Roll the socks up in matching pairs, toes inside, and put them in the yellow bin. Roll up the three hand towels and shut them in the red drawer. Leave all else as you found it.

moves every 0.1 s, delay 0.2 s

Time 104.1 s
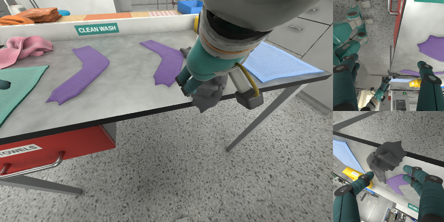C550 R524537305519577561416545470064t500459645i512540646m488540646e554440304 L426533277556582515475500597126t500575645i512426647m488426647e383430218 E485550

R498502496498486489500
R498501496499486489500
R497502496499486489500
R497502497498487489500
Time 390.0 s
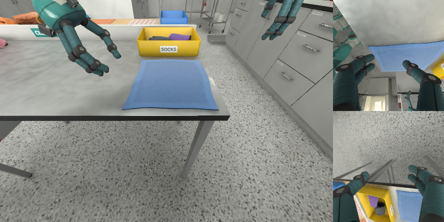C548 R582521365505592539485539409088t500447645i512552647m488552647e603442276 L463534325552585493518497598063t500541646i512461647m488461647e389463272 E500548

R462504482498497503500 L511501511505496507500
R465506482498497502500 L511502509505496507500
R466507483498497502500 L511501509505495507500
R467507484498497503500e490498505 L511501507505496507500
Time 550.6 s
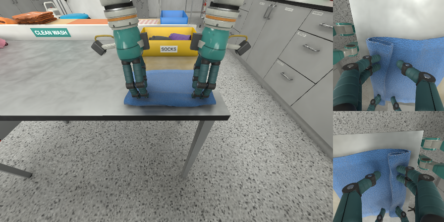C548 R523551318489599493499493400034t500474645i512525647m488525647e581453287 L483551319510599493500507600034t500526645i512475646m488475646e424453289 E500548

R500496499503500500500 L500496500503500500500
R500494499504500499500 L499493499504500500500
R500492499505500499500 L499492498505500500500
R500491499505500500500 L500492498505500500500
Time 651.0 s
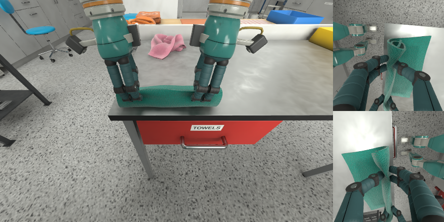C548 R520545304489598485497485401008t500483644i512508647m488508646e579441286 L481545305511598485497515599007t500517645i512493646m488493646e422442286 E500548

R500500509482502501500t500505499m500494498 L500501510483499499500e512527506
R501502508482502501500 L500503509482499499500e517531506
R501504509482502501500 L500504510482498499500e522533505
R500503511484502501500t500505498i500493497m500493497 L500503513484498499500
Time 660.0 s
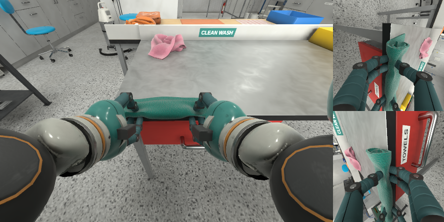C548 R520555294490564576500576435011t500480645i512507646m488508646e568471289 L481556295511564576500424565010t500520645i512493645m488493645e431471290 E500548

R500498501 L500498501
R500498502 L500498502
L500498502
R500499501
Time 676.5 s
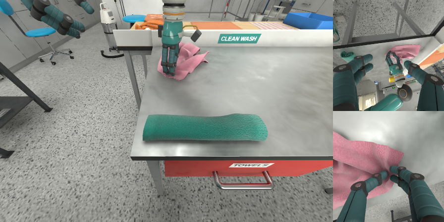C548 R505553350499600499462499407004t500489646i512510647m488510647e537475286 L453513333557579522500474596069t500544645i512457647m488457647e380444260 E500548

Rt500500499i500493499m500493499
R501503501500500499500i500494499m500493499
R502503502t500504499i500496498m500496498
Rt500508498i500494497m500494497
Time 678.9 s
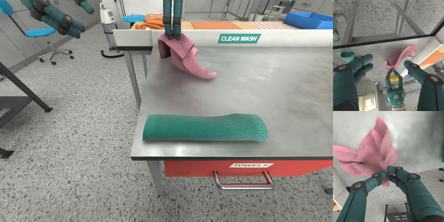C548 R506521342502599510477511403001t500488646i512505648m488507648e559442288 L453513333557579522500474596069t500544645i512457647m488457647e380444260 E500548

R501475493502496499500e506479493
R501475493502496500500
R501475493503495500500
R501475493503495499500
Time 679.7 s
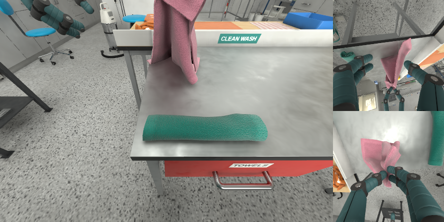C548 R507499336502598519490519402001t500488646i512504648m488507648e566426283 L453513333557579522500474596069t500544645i512457647m488457647e380444260 E500548

R501475494503496500500e507485491
R501476494503496500500e506487492
R501478496502496500500
R501487497501497499500
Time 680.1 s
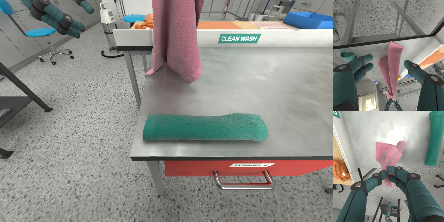C548 R508489333501597523495523403001t500488646i512504648m488506648e569419279 L453512333557579522500474596069t500544645i512457647m488457647e380444260 E500548

R500493499
hold
hold
hold
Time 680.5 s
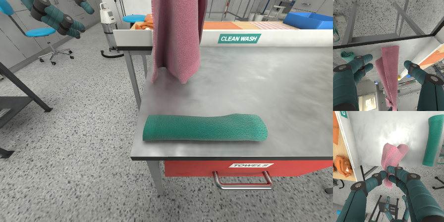C548 R508481332500597526500526403001t500488646i512504648m488506648e570415277 L453513333557579522500474596069t500544645i512457647m488457647e380444260 E500548

hold
hold
hold
hold
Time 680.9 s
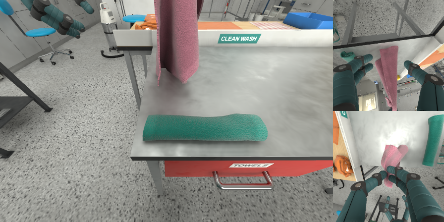C548 R508481332500597526500526403001t500488646i512504648m488506648e570415277 L453513333557579522500474596069t500544645i512457647m488457647e380444260 E500548

hold
hold
hold
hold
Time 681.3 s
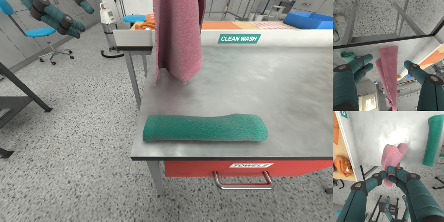C548 R508481332500597526500526403001t500488646i512504648m488506648e570415277 L453513333557579522500474596069t500544645i512457647m488457647e380444260 E500548

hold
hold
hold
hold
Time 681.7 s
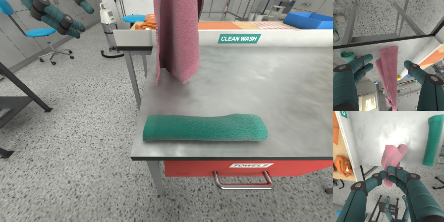C548 R508481332500597526500526403001t500488646i512504648m488506648e570415277 L453513333557579522500474596069t500544645i512457647m488457647e380444260 E500548

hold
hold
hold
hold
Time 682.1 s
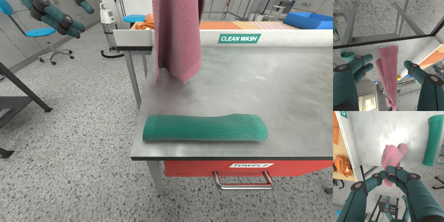C548 R508481332500597526500526403001t500488646i512504648m488506648e570415277 L453513333557579522500474596069t500544645i512457647m488457647e380444260 E500548

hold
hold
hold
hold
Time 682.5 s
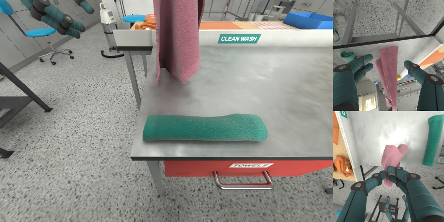C548 R508481332500597526500526403001t500488646i512504648m488506648e570415277 L453513333557579522500474596069t500544645i512457647m488457647e380444260 E500548

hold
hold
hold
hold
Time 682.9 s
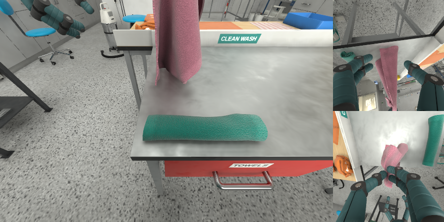C548 R508481332500597526500526403001t500488646i512504648m488506648e570415277 L453513333557579522500474596069t500544645i512457647m488457647e380444260 E500548

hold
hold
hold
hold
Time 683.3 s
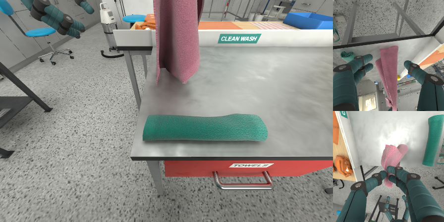C548 R508481332500597526500526403001t500488646i512504648m488506648e570415277 L453513333557579522500474596069t500544645i512457647m488457647e380444260 E500548

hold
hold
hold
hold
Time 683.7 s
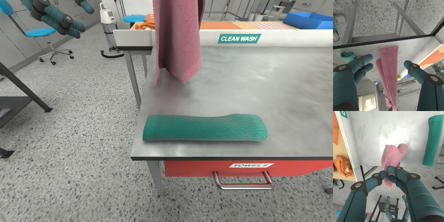C548 R508481332500597526500526403001t500488646i512504648m488506648e570415277 L453513333557579522500474596069t500544645i512457647m488457647e380444260 E500548

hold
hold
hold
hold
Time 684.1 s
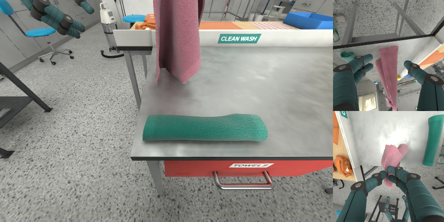C548 R508481332500597526500526403001t500488646i512504648m488506648e570415277 L453513333557579522500474596069t500544645i512457647m488457647e380444260 E500548

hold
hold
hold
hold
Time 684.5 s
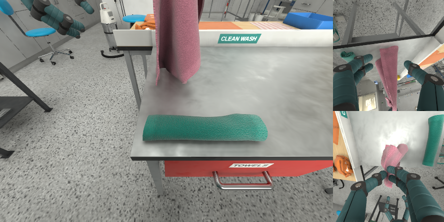C548 R508481332500597526500526403001t500488646i512504648m488506648e570415277 L453513333557579522500474596069t500544645i512457647m488457647e380444260 E500548

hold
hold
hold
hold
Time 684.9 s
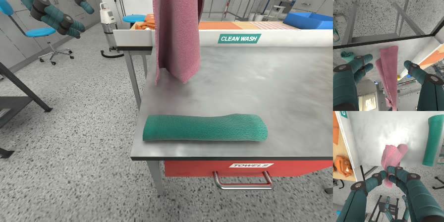C548 R508481332500597526500526403001t500488646i512504648m488506648e570415277 L453513333557579522500474596069t500544645i512457647m488457647e380444260 E500548

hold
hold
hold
R500496500500504501500 L501500499499501499500t500496500i500503500m500503500
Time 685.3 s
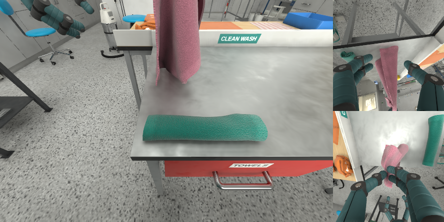C548 R508481332500597526500526403001t500488646i512504648m488506648e570415277 L453513333557579522500474596069t500544645i512457647m488457647e380444260 E500548

R500492500501508503500 L502500498t500495500i500505500m500505500
R500487501501513504500 L503499496500500498500t500495500
R500484502500516504500 L504498495500500498500t500495500i500505500m500505500e496506497
R500484502499518505500 L504499495499501497500t500495500i500505500m500505500e496509497
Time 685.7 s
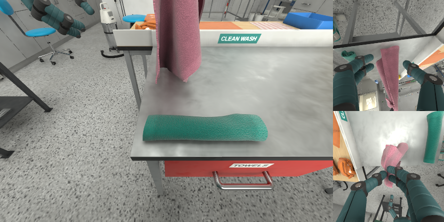C548 R508479332500597526494526404001t500488646i512504648m488506648e570415277 L453513332558579520501475597065t500541645i512459647m488459647e380444260 E500548

R500486502500518505500 L504500494499501497500i500505500m500505500e496507497
R500488502500518505500 L504498495500501497500t500497500i500503500m500503500
R501492501500518504500 L504500494499501498500i500502500m500502500
R500492501500517504500e495493496 L505498495499500498500t500497500i500503500m500503500
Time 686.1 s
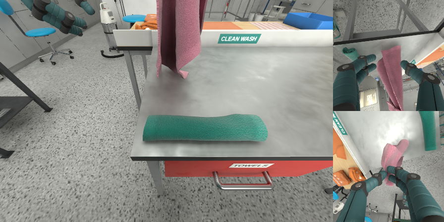C548 R508472333500597526464524410000t500488646i512504648m488506648e569412275 L455512329562576519500475597053t500535645i512465647m488465647e378447259 E500548

R499493501500517505500e495493496 L504498495500500497500t500499500i500501500m500501500e497505497
R500495501500518505500 L504499495500501497500e496508497
R500494501500518505500i500491496m500493497 L504499495499501497500t500501500e497508497
R500495502500518504500 L504499495e497507497
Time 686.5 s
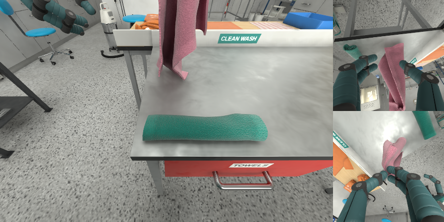C548 R508469333500597526440520423000t500490645i512504647m488502646e568410274 L457511327565574519500476597049t500533645i512467647m488467647e377448258 E500548

R500494502500518504500 L504498495500501498500
R500498501500518504500 L504501494499501497500
R500495501501517505500 L504498495499500497500
R500495501500517505500 L504499495499500497500e497506497
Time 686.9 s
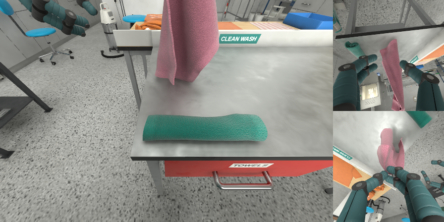C548 R508467334500597525420515443000t500490645i512504647m488499645e566408273 L459511325568572517500477597050t500534645i512467647m488467647e376451257 E500548

R500496501500518505500t500508496 L504499495500501497500
R500497501500518504500 L504499494500501497500
R500497501500518504500e496495496 L504498495500501497500
R500497501500518505500 L505499495499501498500e498507498
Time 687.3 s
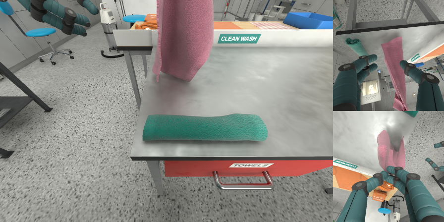C548 R508465334500597526406509466000t500491645i512504647m488499645e565407272 L461510323571569516500477597050t500534645i512467647m488467647e375453256 E500548

R500497501500517505500 L505499495499501498500e498509498
R500497501500517505500 L504499495499500497500e498507497
R500499501500518505500 L504499495500500497500e497507497
R499499501500518505500 L504499495500501497500e498507498
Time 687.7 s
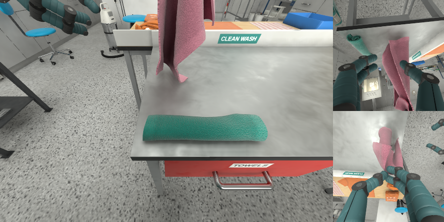C548 R508464335500597526400502492000t500491645i512504647m488499645e564405271 L463510320573566514500479598050t500534645i512467647m488467647e374456255 E500548

R500500501500517504500 L504500495e498507498
R500497500501514503500 L503497496500501498500e499506498
R500500500500510502500 L502500496e499506498
R500500500500505502500 L501500499500500499500
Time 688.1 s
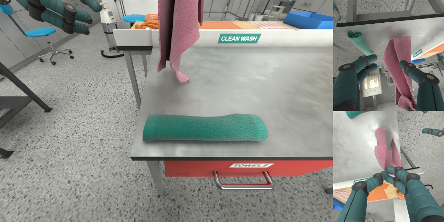C548 R508463335500597526401496516000t500491645i512504647m488499645e563404270 L464509319576564514500479598050t500534645i512467647m488467647e373458254 E500548

hold
hold
hold
hold
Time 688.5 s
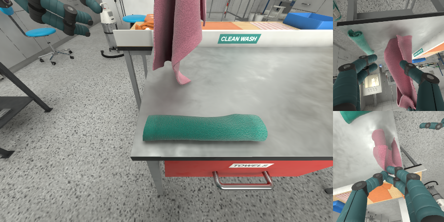C548 R508464335500597526404493525000t500491645i512504647m488499645e563404269 L465509318577563513500479598050t500534645i512467647m488467647e373460253 E500548

E500492
E500470
E500445
E500432
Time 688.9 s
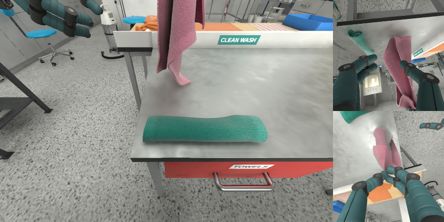C547 R508464335500597526403493525000t500491645i512504647m488499645e563404269 L465509318577563513500479598050t500534645i512467647m488467647e373460253 E500548

E500440
hold
hold
hold
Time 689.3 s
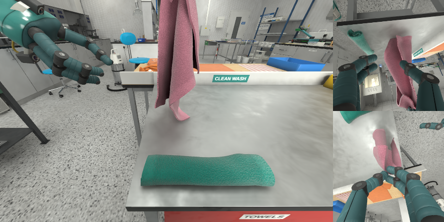C533 R508469333500597526403493525000t500491645i512504647m488499645e563409267 L465515315577563513500479598050t500534645i512467647m488467647e373466250 E500533

hold
hold
hold
hold
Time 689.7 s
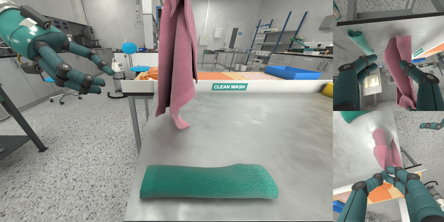C530 R508470332500597526403493525000t500491645i512504647m488499645e563411267 L465516315577563513500479598050t500534645i512467647m488467647e373467250 E500530

hold
hold
hold
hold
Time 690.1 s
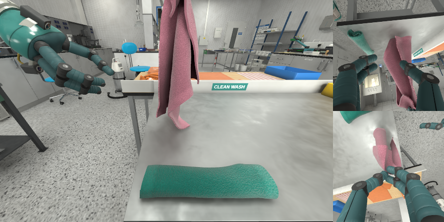C530 R508470332500597526403493525000t500491645i512504647m488499645e563411267 L465516315577563513500479598050t500534645i512467647m488467647e373467250 E500530

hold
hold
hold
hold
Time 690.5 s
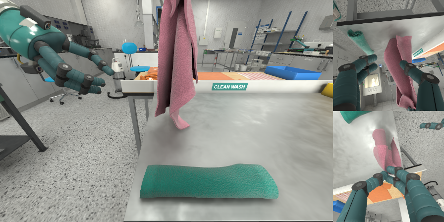C530 R508470332500597526403493525000t500491645i512504647m488499645e563411267 L465516315577563513500479598050t500534645i512467647m488467647e373467250 E500530

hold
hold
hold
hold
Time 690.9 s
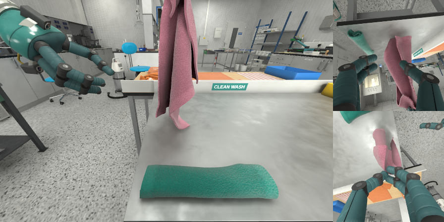C530 R508470332500597526403493525000t500491645i512504647m488499645e563411267 L465516315577563513500479598050t500534645i512467647m488467647e373467250 E500530

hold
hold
R500497500500502500500 L501496499
R500492501501504501500 L501493499500500499500
R500488501502506502500 L501488499500500498500
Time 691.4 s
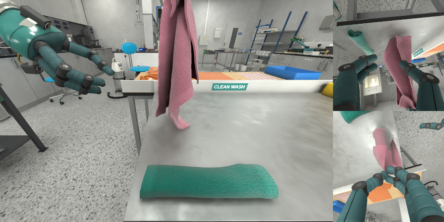C530 R508470332500597526403493525000t500491645i512504647m488499645e563411267 L465516315577563513500479598050t500534645i512467647m488467647e373467250 E500530

R500485502502508502500 L502486499500501498500
R500483502502509503500 L503485499500501498500e499503499
R500483502502509503500 L502484499500501497500e499504499
R500484502502509503500 L502485498
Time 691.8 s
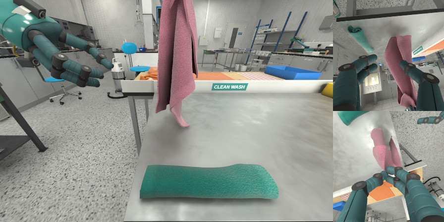C530 R508466333500596528406490533000t500491645i512504647m488499645e562409265 L465511314578561513500479598050t500534645i512467647m488467647e372466249 E500530

R499484502502509502500 L502484499500500498500
R500483502503509502500 L502484499500500498500
R500484502503508503500e496493493 L502485499500501497500e500505500
R500487501502506502500 L502488499e500506500
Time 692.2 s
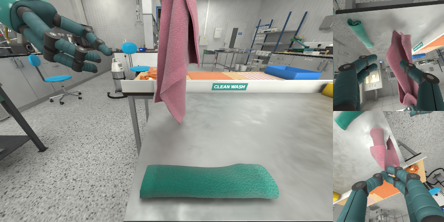C530 R508458334500595531412485545000t500491645i512504647m488499645e561407264 L467504314580559512500479598050t500534645i512467647m488467647e372466249 E500530

R500491501501505501500 L501492499
L501495500500500499500
R500499500
hold
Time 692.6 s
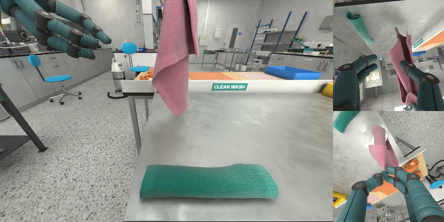C530 R508453335500594534418481553000t500491645i512504647m488499645e559405261 L467499313582557512500479598050t500534645i512467647m488467647e372467249 E500530

hold
hold
hold
hold
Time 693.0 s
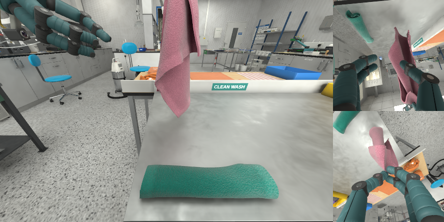C530 R508452335500594534418481554000t500491645i512504647m488499645e559405261 L467498313582556512500479598050t500534645i512467647m488467647e372467248 E500530

hold
hold
hold
hold
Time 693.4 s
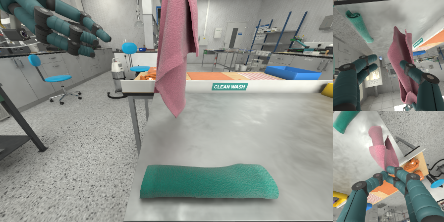C530 R508452335500594534418481554000t500491645i512504647m488499645e559405261 L467498313582556512500479598050t500534645i512467647m488467647e372467248 E500530

hold
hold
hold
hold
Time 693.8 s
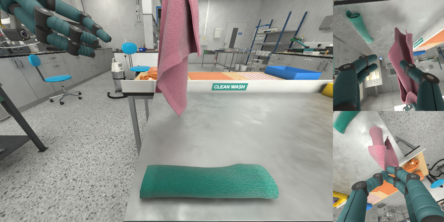C530 R508452335500594534418481554000t500491645i512504647m488499645e559405261 L467498313582556512500479598050t500534645i512467647m488467647e372467248 E500530

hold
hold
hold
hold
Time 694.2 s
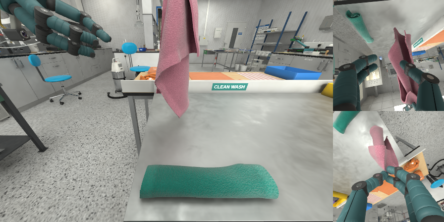C530 R508452335500594534418481554000t500491645i512504647m488499645e559405261 L467498313582556512500479598050t500534645i512467647m488467647e372467248 E500530

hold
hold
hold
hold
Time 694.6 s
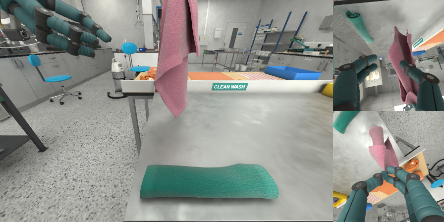C530 R508452335500594534418481554000t500491645i512504647m488499645e559405261 L467498313582556512500479598050t500534645i512467647m488467647e372467248 E500530

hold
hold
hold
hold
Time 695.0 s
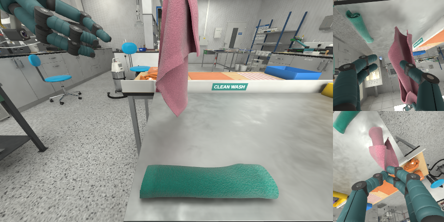C530 R508452335500594534418481554000t500491645i512504647m488499645e559405261 L467498313582556512500479598050t500534645i512467647m488467647e372467248 E500530

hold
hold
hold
R500500500500504502500 L501499499499499500500t500498500i500501500m500501500
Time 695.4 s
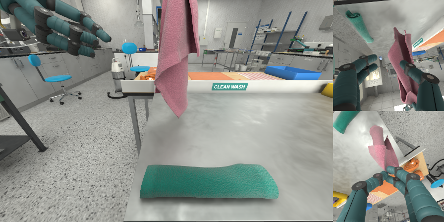C530 R508452335500594534418481554000t500491645i512504647m488499645e559405261 L467498313582556512500479598050t500534645i512467647m488467647e372467248 E500530

R500500501500508503500 L501497498498497500500t500496499i500503499m500503499
R500499501500512505500 L502496497498496499500t500497500i500504500m500504500
R500500500500516506500 L503495496498495498500i500502500m500502500
R500500500500517506500 L504495496497495499500t500495500i500504500m500504500
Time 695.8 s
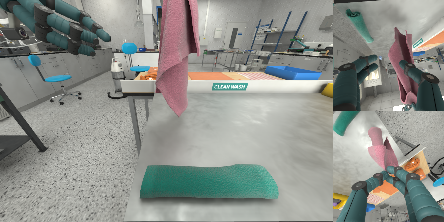C530 R508452335500594534421479557000t500491645i512504647m488499645e559405261 L468498313582556512499480598049t500533645i512467647m488467647e372466248 E500530

R500500501500517506500 L504494496497495499500t500499500i500501500m500501500
R500499501500517506500e494496496 L504494496497494499500t500496499i500504499m500504499
R500500500500517506500 L504494496497494499500t500501500i500501500m500501500
R500499500501517506500 L503494496497495498500
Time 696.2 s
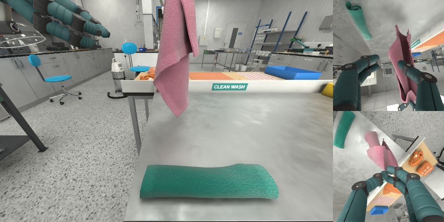C530 R508452335500594534438473574000t500491645i512504647m488499645e558405261 L469496312582555516492484598041t500529645i512471646m488471646e371464246 E500530

R500502501500517506500 L504495496497495498500t500501501
R500500501500517506500 L504494497497494499500
R500499501500517506500e503503503 L504494496497494499500
R500499500500517506500 L504495496497495499500
